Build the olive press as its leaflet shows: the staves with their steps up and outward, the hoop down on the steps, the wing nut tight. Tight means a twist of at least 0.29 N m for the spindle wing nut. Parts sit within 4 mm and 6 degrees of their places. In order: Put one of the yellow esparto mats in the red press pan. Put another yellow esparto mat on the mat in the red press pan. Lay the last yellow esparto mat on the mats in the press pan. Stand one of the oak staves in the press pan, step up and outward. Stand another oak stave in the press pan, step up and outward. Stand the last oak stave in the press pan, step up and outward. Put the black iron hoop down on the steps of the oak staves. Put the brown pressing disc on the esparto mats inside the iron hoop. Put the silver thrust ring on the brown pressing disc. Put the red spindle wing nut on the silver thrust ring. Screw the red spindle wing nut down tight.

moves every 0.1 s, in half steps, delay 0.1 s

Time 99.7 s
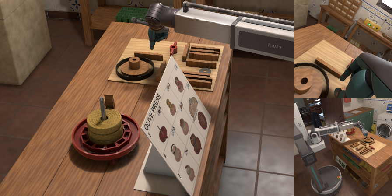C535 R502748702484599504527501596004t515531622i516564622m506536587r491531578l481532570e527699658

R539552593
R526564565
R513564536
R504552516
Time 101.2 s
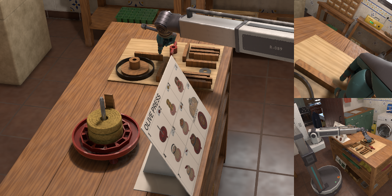C535 R508764717484599504528500596004t515531622i516564622m506536587r491531578l481532570e532713671

hold
hold
hold
R500500500
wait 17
R496514500
R491528500
R489536501
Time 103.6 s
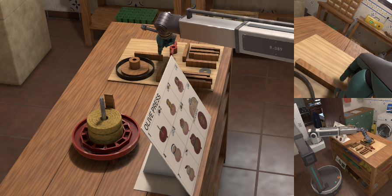C535 R508767717484599504528500596004t515531622i516564622m506536587r491531578l481532570e531716672

R492536502t500501500i499505501
R494534501t500505500i499501500
R496528500i500497500
R496516502t500504500i501492499
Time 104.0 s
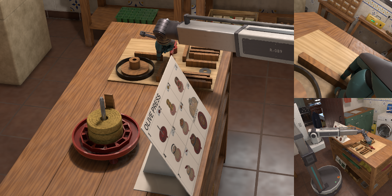C535 R506774717484599504528500596001t515534622i515565623m506536587r491531578l481532570e530722672

R498504501t500501500i500501500
Rt501507498i501497499m500499498r500499497l501500498
Rt500501500i500498500m500501500r500500499l501501500
Rt500503500i499500500m500500501
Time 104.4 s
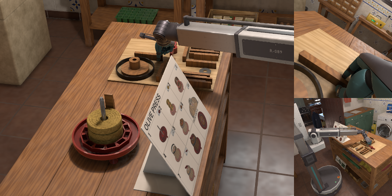C535 R506775717484599504528500596000t516538621i516562622m506536586r491531577l482532569e529723672

Rt500499500i499505501m500500501
Rt500506498i500498499m500499498r500499498l501500499
Rt501508498i501494499m500498496r500499496l501499496
Rm500498496l502499496
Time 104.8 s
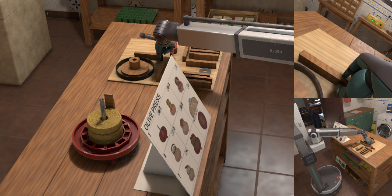C535 R506775717484599504528500596000t516540621i516562622m506536586r491531576l482532568e529723672

Rt500506498m500498496r500499496l502499496
Rt500507498i501494499m500498496r500499496l502500496
Rt500508498m500498496r500499496l501499496
Rm501498496r500499496l501500496
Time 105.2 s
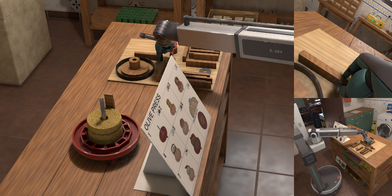C535 R506775717484599504528500596000t516540622i516561622m506535583r491530572l483531563e529722672

R496494502m501498496r500499496
R492486502t500508497m501499496r500499496l500500498
R486472503501500502500
R482458505m500499496r500500497
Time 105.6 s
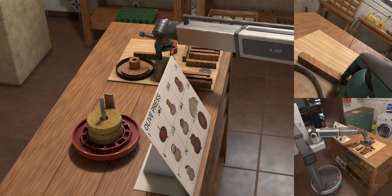C535 R505772718483598505528500596000t516540622i516561622m507534581r492529568l483531559e528720672

R476442506501500506500
R468428508504500511500m500499496r500500497
R465418510506500515500
R465416510504500516500m500499496
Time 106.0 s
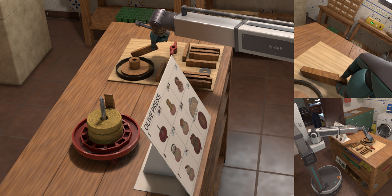C535 R498757720476597507528500596000t515541622i516561622m507534578r492529567l483531559e526708673

R467422511504500516500m500499496r500501498
R471430509505500513500
R478446505502500508500t501508497m500499496
R484464504500500504500
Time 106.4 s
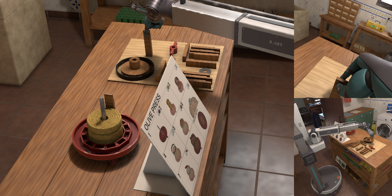C535 R492742721468594509528500596000t515541622i516561622m506533574r492529566l483531559e524697674

R490480503501500502500
hold
hold
hold
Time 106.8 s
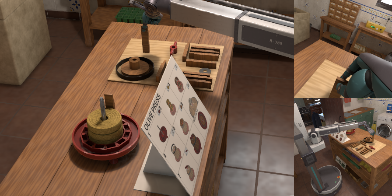C535 R491740722467594509528500596000t515542621i516561622m506533573r492529566l483531559e523695674

hold
R498482496t502510497i501493499r500500498
R494464485t502510496i501492498m500500499r500500497l501500500
R484454458500496500500t502510496m500500498l501500499
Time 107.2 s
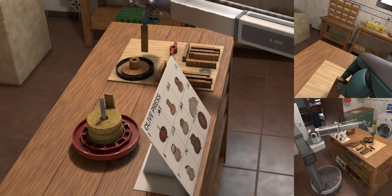C535 R491736720467594510528500596000t516543621i516560622m506533572r492529566l483531558e523692673

R473456430500492500500t501510496i501491498
R462468400500488500500
R457482382500484500500
R454490375500480500500
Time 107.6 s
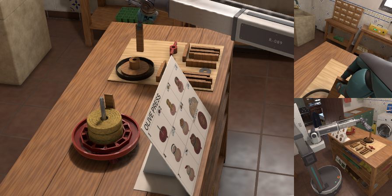C535 R484729701466594507520500598000t515542622i516562622m506533571r492529564l483531557e519686656

R452494374499478498500
R452496374499480498500
R452496374500480500500
R453496375498480501500
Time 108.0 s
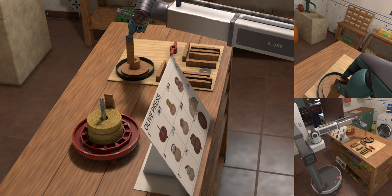C535 R474728674466594503505499600000t515542622i516562622m506533571r492529564l483531557e515685634

R453496375497480499500
R453496375499480498500
R453496375500480500500
R453494375498480501500
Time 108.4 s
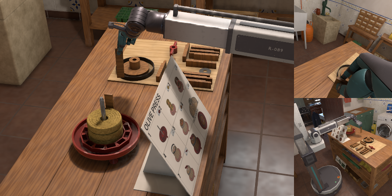C535 R464727646467594498491499600000t515542622i516562622m506533571r492529564l483531557e510684614

R453494375498480501500
R451496376498480501500
R452496378499480498500t502512495i501491498m501500499
R456500385499486498500
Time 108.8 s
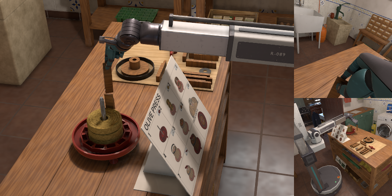C535 R454726619468594493477499597000t515542622i516562622m507533571r492529564l483531557e504683594

R462508397498492501500
R471516422
R480522447
R489528472
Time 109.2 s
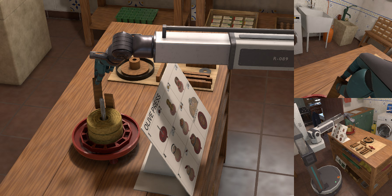C535 R447729602468594492473499596000t516542622i516562622m507533571r492529564l483531557e499686580

R493526488
R496516497
hold
hold
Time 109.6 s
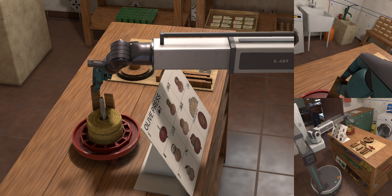C535 R446733599468594492473499596000t516542622i516562622m507533571r492529564l483531557e498689578

hold
hold
hold
R503498505
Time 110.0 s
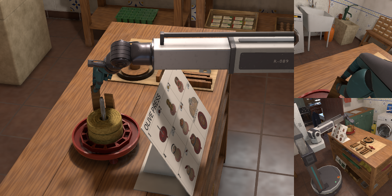C535 R446733600468594492473499596000t516542622i516562622m507533571r492529564l483531557e498689578

hold
hold
R499500503
hold
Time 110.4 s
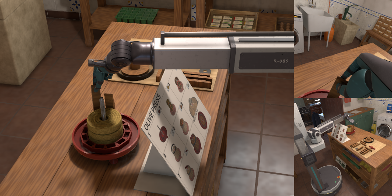C535 R447733600468594492473499596000t516542622i516562622m507533571r492529564l483531557e499689578

hold
R502502499
R504504495500498500500
R506504494
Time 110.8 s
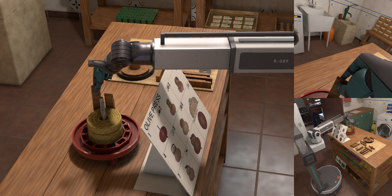C535 R447734599468594492473499596000t516542622i516562622m507533571r492529564l483531557e499689578

R506504494
R505504493
R505504493500498500500
R506504494
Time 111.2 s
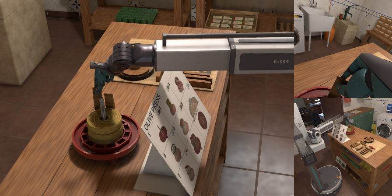C535 R448734597468594491472499596000t516542622i516562622m507533571r492529564l483531557e501690576

R504506495
R503508496
R502508499
R500508500
